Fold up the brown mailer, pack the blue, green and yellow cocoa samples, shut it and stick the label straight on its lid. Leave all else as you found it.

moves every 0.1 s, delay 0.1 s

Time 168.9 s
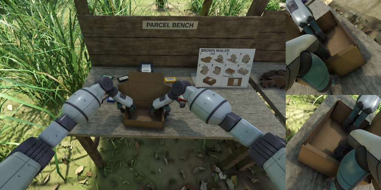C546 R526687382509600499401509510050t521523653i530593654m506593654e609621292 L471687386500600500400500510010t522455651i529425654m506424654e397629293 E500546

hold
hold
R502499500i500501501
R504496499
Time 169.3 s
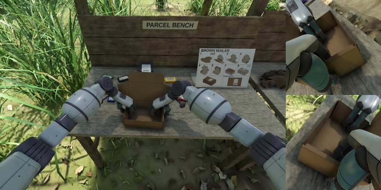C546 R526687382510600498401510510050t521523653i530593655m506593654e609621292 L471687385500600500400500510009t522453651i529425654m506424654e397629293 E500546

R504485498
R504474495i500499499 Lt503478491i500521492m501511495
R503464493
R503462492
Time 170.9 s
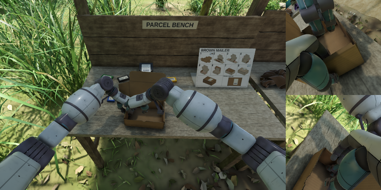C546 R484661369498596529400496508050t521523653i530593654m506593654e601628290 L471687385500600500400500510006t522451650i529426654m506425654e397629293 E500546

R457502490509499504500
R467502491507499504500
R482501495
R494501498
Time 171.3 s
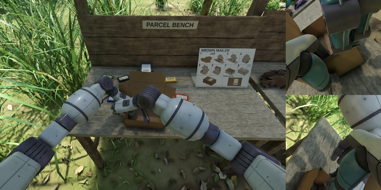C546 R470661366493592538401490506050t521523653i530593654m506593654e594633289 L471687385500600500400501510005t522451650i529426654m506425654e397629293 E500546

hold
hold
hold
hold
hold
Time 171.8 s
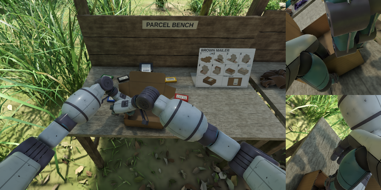C546 R470661366493592538401490506050t521523653i530593654m506593654e593633289 L471687385500600500400500510005t522451650i529426654m506425654e397629293 E500546

R500499498
hold
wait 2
Rt502501500i500502500
Rt526513500i501519500m500509503 Lt503479492
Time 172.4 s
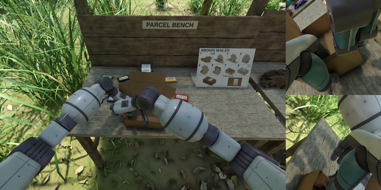C546 R470661366493592538401490506050t521523653i530594654m506593654e594633288 L471687385500600500400501510005t522451650i529426654m506425654e397629293 E500546

Rt556538488i503543493m499538503
Rt564563468i506565479m500566493
Rt540579449i506559472m500579474
Rt497575447i505541473m501558470
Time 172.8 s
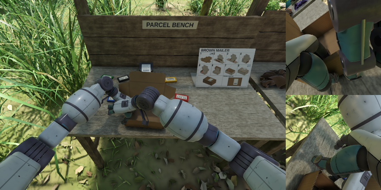C546 R470661366493592538401490506056t591580627i535656638m506657650e594633288 L471687385500600500400500510005t522451650i529426654m506425654e397629293 E500546

Rt482549463
Rt486520486i501501499m500504497
Rt496499503i499470519m500479516
Rt500482518i495408517m500418526
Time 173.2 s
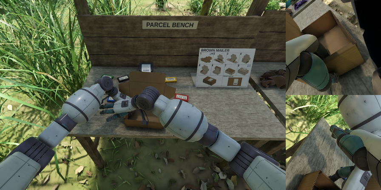C546 R470661366493592538401490506028t577625593i537666630m506680635e594633288 L471687385500600500401500510005t522451650i529426654m506425654e397629293 E500546

Rt490469527i493385472m501375485
Rt471461529i495414440m501392440
Rt469473518i498464444m501443426
Ri499495475
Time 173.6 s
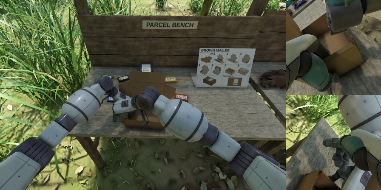C546 R470661366493592538401490506000t566596623i531554598m507553609e594633289 L471687385500600499401500510005t522451650i529426654m506425654e397629293 E500546

Rt487489499i499499493
Rt499489496i499500497m500500496
R501503503i500500497
R502510511
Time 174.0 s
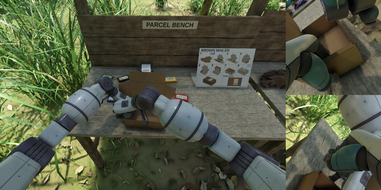C546 R470661366493592538401490506000t548583627i530552584m507550581e594633289 L471687385500600500400500510005t522451650i529426654m506425654e397629293 E500546

R503517519t497498500i500500497
R503521522t499498500i500501497
R503521520t498499500
R502519513501500499500i500501498
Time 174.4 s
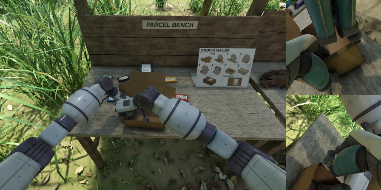C546 R471669374493592538401490506000t548579627i530553581m507550581e592633290 L471687385500600499400500510005t522451650i529426654m506425654e397629293 E500546

R501516506
R501513501
R501509500i500500499 Lt503481492m500511495
R501509500500501500500
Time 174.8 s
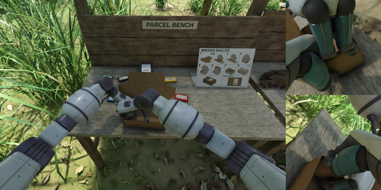C546 R471673376493592538401490506000t548580625i529553580m507550581e591633290 L471687386500600500400500510004t522450650i529427654m506425654e397629293 E500546

Rt499499501
hold
Rt499498502
Rt499498503i500500499 Lt503482493
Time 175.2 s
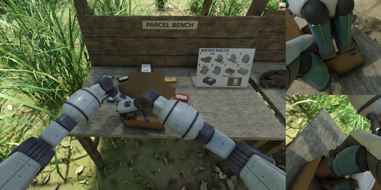C546 R471673376493593537401490507000t547580624i529554580m507550581e591634290 L471687385500600500400501510004t522450650i529427654m506426654e397629293 E500546

R501509500 Lt503488496i500515495m500508496
R501511500t499498504 Lt502492498i500512496m500506497
R502513500t500497504 Lt502495499i500510497
R502515500i499500500 Lt502496499i500508497m501504498
R502517499t500496505 Lt502497499i500507497
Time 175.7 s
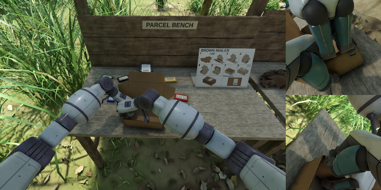C546 R471673376493593537401489507000t546581624i529554580m507550581e591634290 L471687386500600500400501510005t521453651i529428654m506427653e397629293 E500546

R502519499i499501500 Lt502495499i500507498m500504499
R502519499t500495506 Li500506498
R502519500i499501499 Lm500503499
Rt501494507
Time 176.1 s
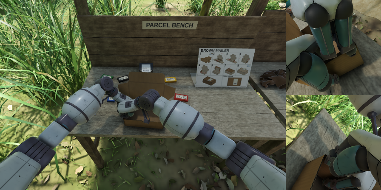C546 R472674376492593537401489507000t546582624i528556580m507550581e591634290 L471687386500600500400501510006t521454652i530428654m506427653e397629294 E500546

R501518500t501494508
Rt501493508i500500499
Rt502492509 Lt503495499i500505499
Rt502492510i500500499
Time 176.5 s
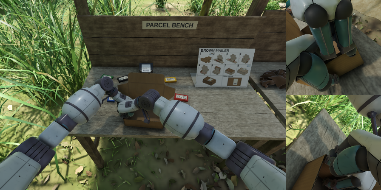C546 R472674376492593536401489507000t546582624i528557579m507550581e591634290 L471687386501600500400501510006t521454652i530428654m506427653e397629294 E500546

R501516500t502491510i499500498
R500508500t502490510 Lt503494499i500506498
R499499500t502490510i499500499
R498490500503500498500t502490509i500501498
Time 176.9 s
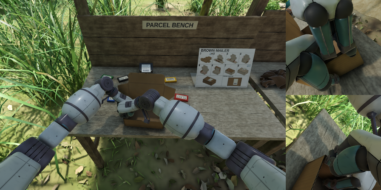C546 R472673375493593536401489507000t546580628i528557578m507550581e591634290 L472687385501600499401501510006t522454652i530428654m506427653e397629293 E500546

R498483497t502492507i500500499
R498477491t501496503i500498500
R498477483t500503495i500497501
R498480481t500505493i501498501
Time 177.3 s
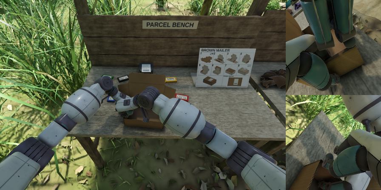C546 R471665372493592538401490507000t548573634i528556578m507550581e593633290 L471686385501600500401501510006t522454652i530428654m506427653e397629293 E500546

R499486484t499505493i501498501
R499492491t499503496i501498501
Rt499502498i501499500
Rt500502499i501499500 Lt501493498m500503499
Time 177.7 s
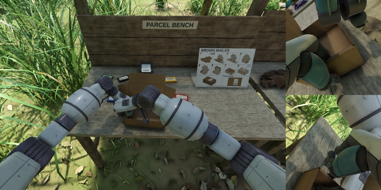C546 R471661368494592539401490507000t547577627i529554579m507550581e594632289 L471686385501600500401501510006t522454652i530428654m506427653e397629293 E500546

hold
Rt499502499i501499501
hold
R500502499t499502499
R499503499i500499501
hold
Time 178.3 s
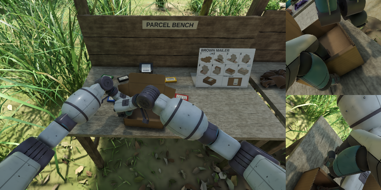C546 R471661368494592539401490507000t547578627i530553579m507550581e594632289 L471686385501600500401501510006t522454652i530428654m506427653e397629293 E500546

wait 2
Rt499502499i500498502
Rt498492508i500492520m500499508
Rt494465524i500505556m500506538
Rt489440527i502545574m499534564
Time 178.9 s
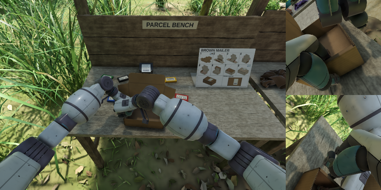C546 R470661368494592539401490507000t547572633i530547587m507549585e594633289 L471687385501600500401501510006t522454652i530428654m506427653e397629293 E500546

Rt478431517i501581558m498572563
Rt483441503i500566526
Rt484464496i499543499m500544511
Rt492483496m500523501 Lt502492498m500502500
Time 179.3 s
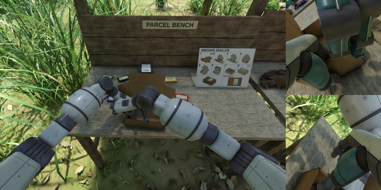C546 R470661368494592538401490507100t528496655i530619656m506614655e594633289 L471687385501600500401501510006t522454652i530428654m506427653e397629293 E500546

Rm500513500
Ri500502499
R504500497t499504501i500496501m500496499 Lt501495499i500504499
R513498490500501501500t500508501i500492501m500491499 Lt500499500i500501500m500500499
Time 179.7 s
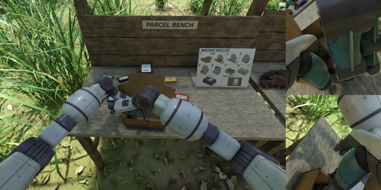C546 R470661368494592538401490507119t522487652i530628654m506630655e594633289 L471687385501600500401501510005t522454652i530428654m506427654e397629293 E500546

R527495485499503502500t500510501i500492500m500489500 Lt500501500i500499500
R544493486497506505500t500511500i500494498m500489500 Lm500499500
R557490491496509508500t500511500i500497498m500489500 Lt500501499i500499499m500499500
R564491493495511510500t500511500i500496499m500489500 Lt500501500i500499500m500498500
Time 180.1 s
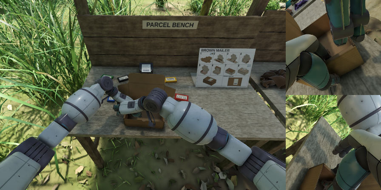C546 R480659363492592538401487511100t522497653i530617656m506619654e603632283 L472687385501600500401501510008t522455653i530427655m506426654e397629293 E500546

R566490494494512510500t500511500i500494500m500489500 L501497500t500504500i500496500m500496500
R567490494494512510500t500505500i500490500m500495500 L500485500t500510500i500492500m500492500
R567489494495512509500t500504500i500496500m500496500 L500472500t500512500i500490500m500490500
R567490493495512509500t500502500i500496500 L499461500t500513500i500489500m500488500
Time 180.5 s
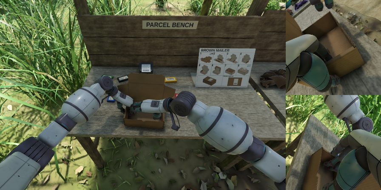C546 R509655359484593532408474529077t522510653i530608655m506606654e630624262 L471683385501600500400501510020t522461653i530421654m506421654e396628293 E500546

R567490493495513510500t500501500i500499500m500499500 L498458498500499500500t500512501i500489501m500488501
R567490493495512510500t500504500i500496500m500498500 L493455496500497498500t500512501i500488500m500488501
R566490493495512509500t500501500i500499500m500499500 L483457492500493495500t500512500i500488500m500488500
R563491494495512509500t500501500i500499500 L466465484502486490500t500512500i500488500m500489500
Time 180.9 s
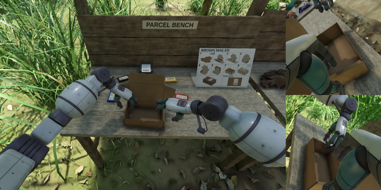C546 R535650356476593529419465546072t522512653i530605655m506604654e648609244 L470666384502600500400502507049t521476653i530407655m506406655e389625292 E500546

R557492494495511508500i500499500 L454474476503480486500t500510500i500491500m500491500
R546493495496508506500 L446480471503476483500t500507500m500496500
R532494497497506504500 L446480472503476483500m500498500
R517499499 L450483473503478484500
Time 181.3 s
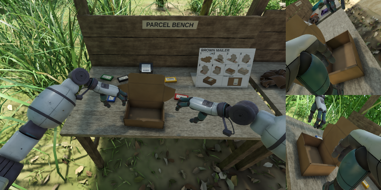C546 R556646354470591528430460558071t522512653i530604655m506604654e658593234 L453654376520598508404521480071t521487653i530397655m506396654e370628267 E500546

L456485476503480486500
R500501501500500500500 L465488481502484488500
L474492487501488492500
L487497493501494496500
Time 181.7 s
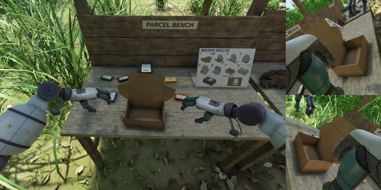C546 R559646354470591527431459560071t522512653i530604655m506604654e659592233 L438648367534592518418539458072t521488653i530396655m506396654e361629245 E500546

L495500498
hold
hold
hold
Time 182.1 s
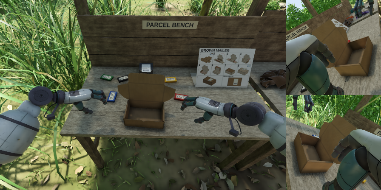C546 R559646354470591527431459560071t522512653i530604655m506604654e659592233 L435647366535591520420541456072t521488653i530396655m506396654e360629242 E500546

hold
L500500499
R500499500 L500499498
hold
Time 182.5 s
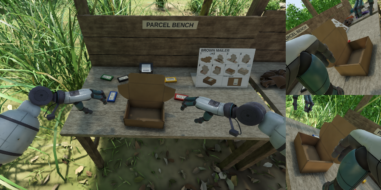C546 R559646354470591527431459560071t522512653i530604655m506604654e659592234 L435647366535591519420540456072t521488653i530396655m506396654e360629242 E500546

hold
hold
hold
B508500498
B523500495
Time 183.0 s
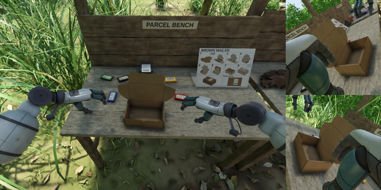C546 R559646354470591527431459560071t522512653i530604655m506604654e659592234 L435647366535591520420541456072t521488653i530396655m506396654e360629243 E500546

B540500491
B552500488
B557499486
L501502503499500499500 B553499487
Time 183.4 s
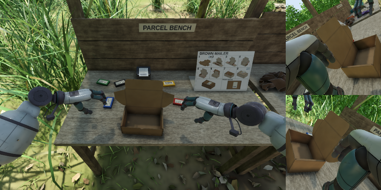C546 R559646353470591527431459560071t522512653i530604655m506604654e659592233 L435647365535591520420540456072t521488653i530396655m506396654e360629241 E500546

L501499498 B542499490
B525500494
hold
hold
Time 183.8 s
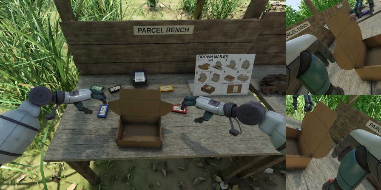C546 R558646353470592527431460560071t522512653i530604655m506604654e659592231 L435648365536591519420541455072t521488653i530396655m506396654e360629240 E500546

B499500500
B501500499
B504500499
B505500499
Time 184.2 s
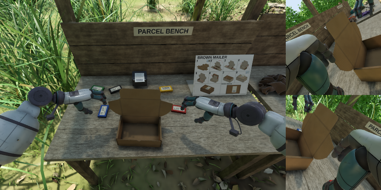C546 R559646354470591527431459560071t522512653i530604655m506604654e659592234 L435647366536591519420541456072t521488653i530396655m506396654e360629242 E500546

B506500498
B505499498
B505499498
B505500498
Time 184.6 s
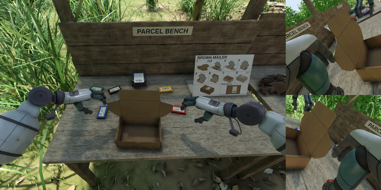C546 R559646354470591527431459560071t522512653i530604655m506604654e659592234 L436647366536591519420541456072t521488653i530396655m506396654e360629242 E500546

B506500498
B506500498
R500500500 B505500498
B504500498
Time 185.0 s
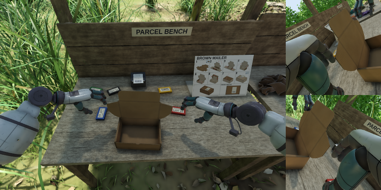C546 R559646354470591527431459560071t522512653i530604655m506604654e659592233 L435647366536591519420541455072t521488653i530396655m506396654e360629242 E500546

B503499498
B503499499
hold
hold
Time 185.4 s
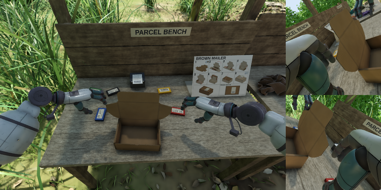C546 R559646354470591527431459560071t522512653i530604655m506604654e659592233 L435647366536591519420541456072t521488653i530396655m506396654e360629242 E500546

hold
hold
hold
hold
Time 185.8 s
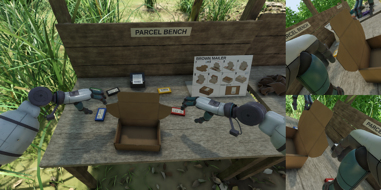C546 R559646354470591527431459560071t522512653i530604655m506604654e659592234 L435647366536591519420541456072t521488653i530396655m506396654e360629242 E500546

hold
R497502513498503499500 L495502513498497501500
R493503526497506498500 L490504526497493503500
R489505542495509497500 L484506542495489504500
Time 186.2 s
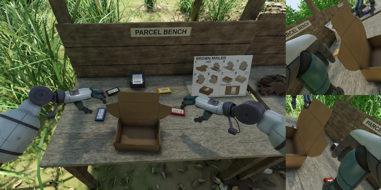C546 R557646359472592526433461564071t522512653i530604655m506604654e656597238 L433648371534592519422539451072t521488653i530396655m506396654e361628246 E500546

R488507552494511497500 L480509552494486505500
R486508559493512496500 L477509559493484506500
R485508562493513495500 L477509561493483507500
R484508563493514495500 L477509562493482507500
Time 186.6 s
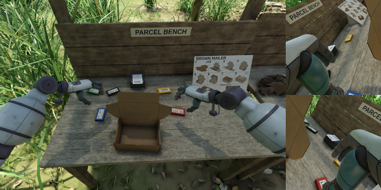C546 R553650380480596521442471577071t522512653i530604655m506604654e642613255 L425652392523596515431527433072t521488653i530396655m506396654e365626262 E500546

R484508564493515495500 L476509563493482507500
R484508564493515495500 L476509563493482507500
R484508564494514495500 L476509563493482508500
R485509563494514495500 L476510563493482508500
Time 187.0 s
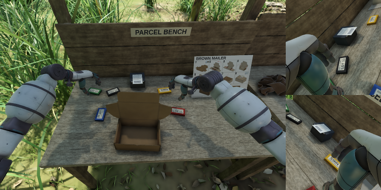C546 R547653405489599513458483589071t522512653i530604655m506604654e622621278 L415656417511599508448513416072t521488653i530396655m506396654e374621283 E500546

R485509563493514495500 L477511562494483507500
R485508564493514495500 L479516555495485507500
R485509563494514495500 L483523545496487506500
R487516554495512495500 L490528527498492504500
